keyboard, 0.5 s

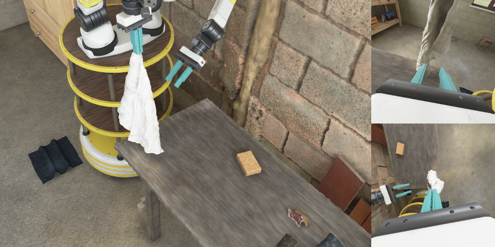R -134 834 1132, 4 100 -5, -69 -1 -73, 2. L -15 1086 1265, -59 54 -59, -70 1 71, 40. Camera 1379, 2 73 69, 100 -3 0

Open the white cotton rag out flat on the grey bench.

R> x2
